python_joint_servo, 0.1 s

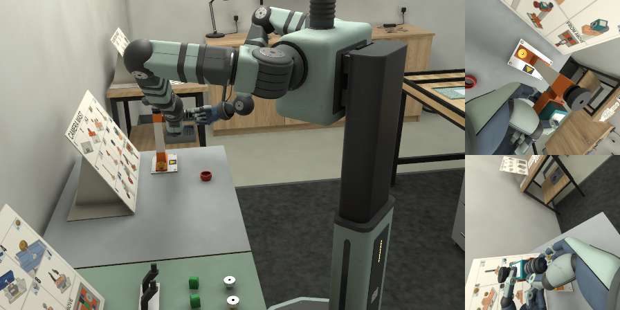R joints 103 2 39 111 25 72 113, 532 19 185, 71 70 5, 55 -51 -66, 20, tips 13 16 105, 13 62 106, 5 36 62, -8 34 55. L joints 103 36 41 106 -4 14 98, 567 58 181, 65 -76 0, -3 -2 100, 33, tips 12 -14 104, 19 -59 106, 5 -60 105, -8 -37 47. Torso joints 822. Base. Camera -513 1085 710, 57 -71 -42, -79 -62 -3
right.servo_j([1.796, 0.030, 0.684, 1.944, 0.444, 1.262, 1.971])
right.gripper.move(0.020)
right.move_thumb(0.013, 0.016, 0.105)
right.move_index(0.013, 0.062, 0.106)
right.move_middle(0.005, 0.036, 0.062)
right.move_ring(-0.008, 0.034, 0.055)
left.servo_j([1.804, 0.631, 0.724, 1.852, -0.067, 0.237, 1.706])
left.gripper.move(0.033)
left.move_thumb(0.012, -0.014, 0.104)
left.move_index(0.019, -0.059, 0.106)
left.move_middle(0.005, -0.060, 0.105)
left.move_ring(-0.008, -0.037, 0.047)
torso.move(0.822)
base.move(0.000, 0.000, 0.000)

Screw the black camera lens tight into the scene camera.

right.gripper.move(0.011)
right.move_thumb(0.013, 0.023, 0.105)
right.move_index(0.013, 0.057, 0.106)
right.move_ring(-0.009, 0.034, 0.055)
left.servo_j([1.804, 0.632, 0.724, 1.852, -0.068, 0.236, 1.706])
left.gripper.move(0.018)
left.move_thumb(0.016, -0.049, 0.092)
left.move_index(0.018, -0.040, 0.099)
left.move_middle(0.004, -0.042, 0.099)
